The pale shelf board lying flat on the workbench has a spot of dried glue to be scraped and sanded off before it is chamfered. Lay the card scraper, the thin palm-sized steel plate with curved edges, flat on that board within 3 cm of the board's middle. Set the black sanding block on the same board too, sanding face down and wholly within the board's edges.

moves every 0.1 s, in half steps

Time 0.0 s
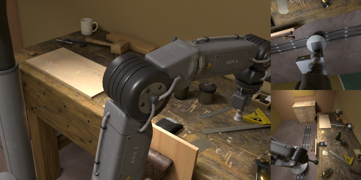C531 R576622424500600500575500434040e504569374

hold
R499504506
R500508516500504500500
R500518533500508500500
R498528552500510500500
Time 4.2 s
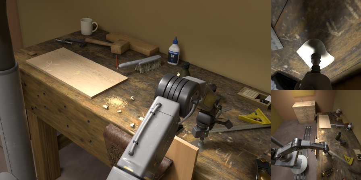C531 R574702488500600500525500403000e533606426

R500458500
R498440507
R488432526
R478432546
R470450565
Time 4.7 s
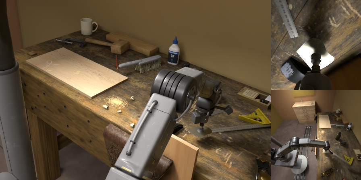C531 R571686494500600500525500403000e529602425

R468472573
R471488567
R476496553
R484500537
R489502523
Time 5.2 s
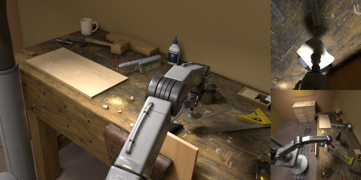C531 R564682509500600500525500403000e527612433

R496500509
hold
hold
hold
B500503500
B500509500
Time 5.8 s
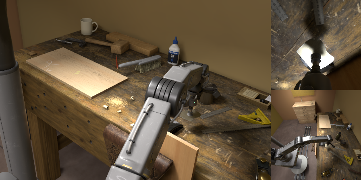C531 R563682511500600500525500403000e526613434

B500517500
B500523500
B500529500
B500535500
B499541500
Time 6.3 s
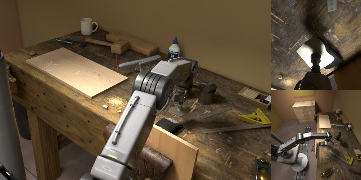C531 R553682520500600500525500403000e516613443

B499546500
B500551500
B500555500
B500559501
B500563501
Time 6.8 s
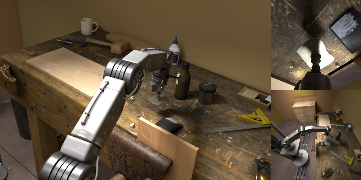C531 R531682539500600500525500403000e494613462

B499566500
B499568500
B500569500
B500571500
B500571500
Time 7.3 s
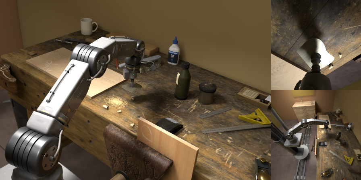C531 R502682564500600500525500403000e465613487

B500571500
B499571500
B499570501
B500567501
B500564500
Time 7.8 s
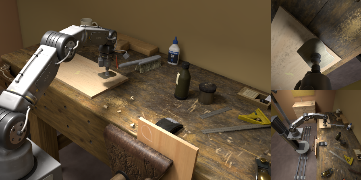C531 R475682587500600500526500403000e435613512

B500561500
B500558500
B500554500
B500549500
B500544500
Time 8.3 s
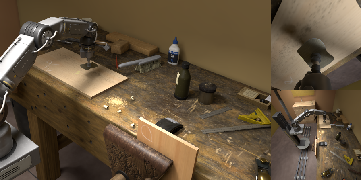C531 R449682610500600500526500403000e412613533

B500538500
B500532500
B500526500
B500520500
B500514500
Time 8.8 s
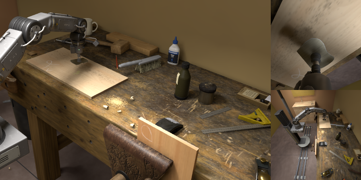C531 R436682621500600500526500403000e399613544

B500507500
hold
hold
hold
hold
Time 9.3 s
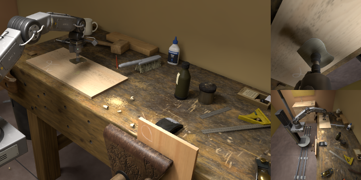C531 R435682622500600500526500403000e398613545

R494502508
R487506515
R482522527
R477538532
R483548523
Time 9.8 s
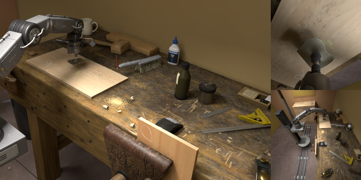C531 R431687627500600500526500403000e397619549

R490552511
R497542505
R499532502
R500520500
R501514498
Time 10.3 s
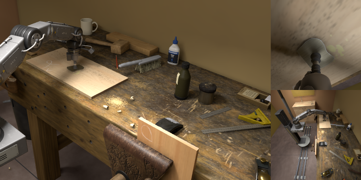C531 R430697629500600500526500403000e397624551

R502510500
hold
R500508500
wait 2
R500506500500500500530
hold
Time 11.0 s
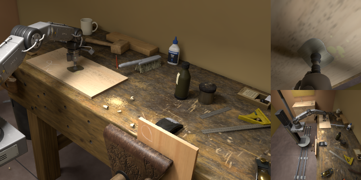C531 R430698629500600501526501403000e397624551

hold
hold
hold
hold
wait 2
R500492500
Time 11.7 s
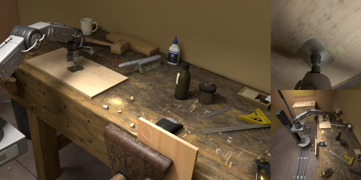C531 R430698629500600501526501403040e397624551

R502478500
R503456495
R509438487
R527436469
R547446446
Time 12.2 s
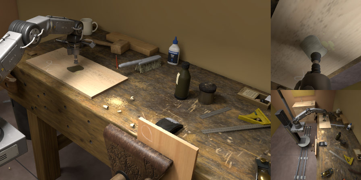C531 R433686625500600501526501403040e397616547

R559464430
R562484425
R566496423
R568498422
R566498423
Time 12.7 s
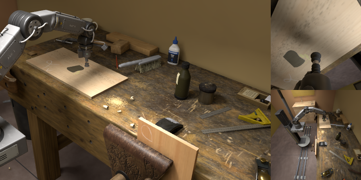C531 R450681605500600501526501403040e404604536

R566500423
R566502423
R566500423
R566500423
R568500422
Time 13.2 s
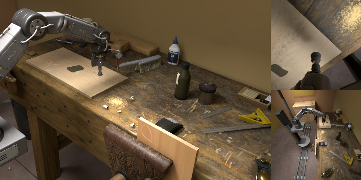C531 R468681583500600501526501403040e411599525

R568500422
R566500423
R566500423
R566502423
R566502423
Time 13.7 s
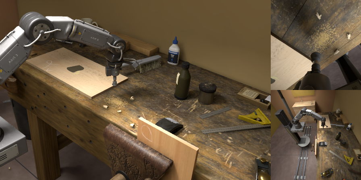C531 R485681564500600501526501403040e419600516

R566500423
R564500423
R561500428
R553500438
R542502451
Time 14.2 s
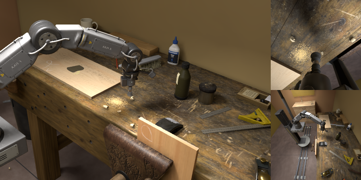C531 R504681541500600501526501403040e428604508

R529500468
R516500482
R506500490
hold
hold
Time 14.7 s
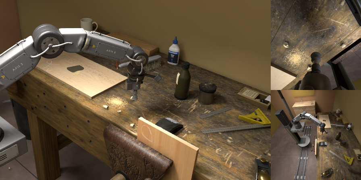C531 R508681536500600501526501403040e430606506

hold
B500496500
B500485500
R502500500 B500470500
B500457500
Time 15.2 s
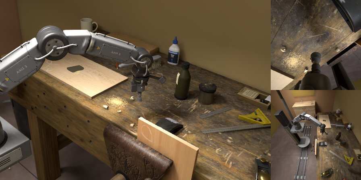C531 R515681531500600501526501403040e435606502

B500448501
B500445501
B500447501
R500500500 B500454500
B500465500
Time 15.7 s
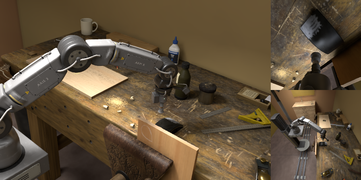C531 R536681513500600501526501403040e456606484

B500479500
hold
hold
hold
hold
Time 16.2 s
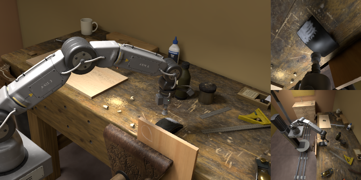C531 R538681511500600501526501403040e460606480

hold
hold
R505508497
R510518491
R514532489
R514542489
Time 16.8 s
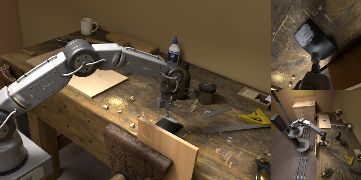C531 R540685509500600501526501403040e462609480

R508538492
R503528497500500500460
R500520500
R500516500
R500510500
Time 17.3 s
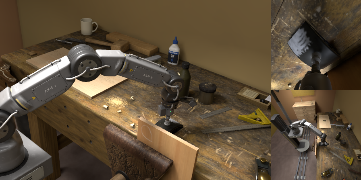C531 R542693508500600501526501403040e464613480

R500506500
hold
hold
R500492500
R498478500
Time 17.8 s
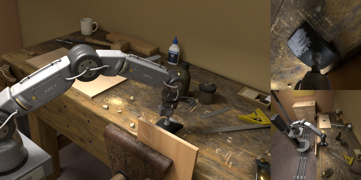C531 R542693508500600500526501403000e464613480

R492452508
R480436521
R459442545
R440460566
R430478576
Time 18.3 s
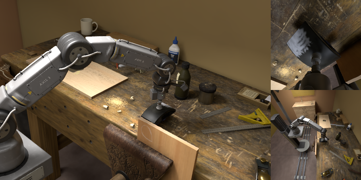C531 R531679520500600501526501403000e457604483

R428490579
R428496579
R426498579
R426498579
R426498579
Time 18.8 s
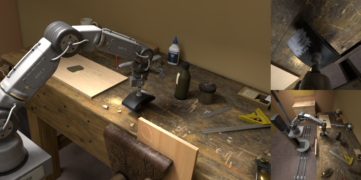C531 R511679541500600501526500403000e446598492

R428498579
R426498579
R428498579
R428496579
R426498579
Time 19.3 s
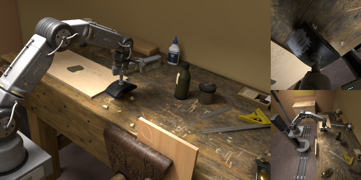C531 R493679561500600500526500403000e437598501

R426498579
R428498579
R428500577
R428502579
R430506576
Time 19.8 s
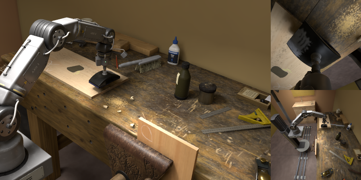C531 R470679585500600500526500403000e430603511

R438516566
R451526553
R469532534
R485532516
R497524505
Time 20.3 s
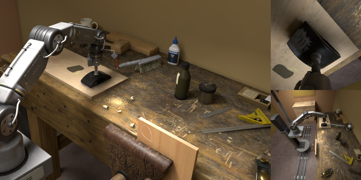C531 R461687595500600501526500403000e426612519

R500518500
R500512498
R500506500
R500504500
hold
hold
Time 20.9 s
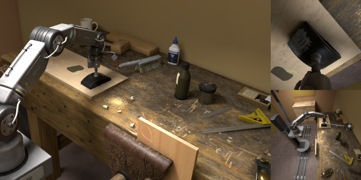C531 R461689595500600501526501403000e426613520

R500506500500500500530
hold
hold
hold
hold
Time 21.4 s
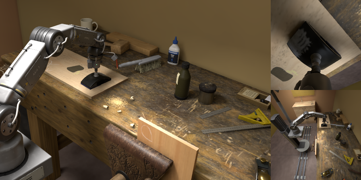C531 R461689595500600501526501403040e426613520

hold
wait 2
R500490500
R500476500
R500454498
R497434497
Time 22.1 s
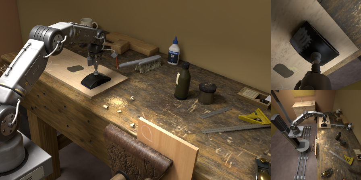C531 R461684595500600501526501403040e425611519

R494418491
R488412484
R485422481
R486438483
R489460488
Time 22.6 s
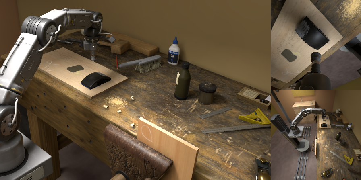C531 R458663592500600501526501403040e422600512

R492476492
R497488497
hold
hold
hold
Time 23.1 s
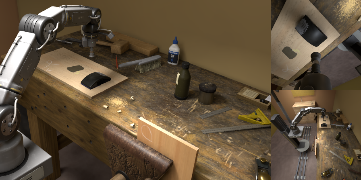C531 R457660591500600501526500403040e421598511

hold
hold
hold
hold
hold
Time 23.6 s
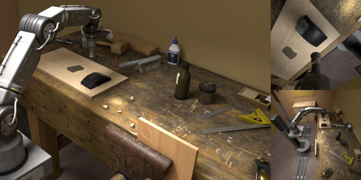C531 R457660591500600501526500403040e421598511

done
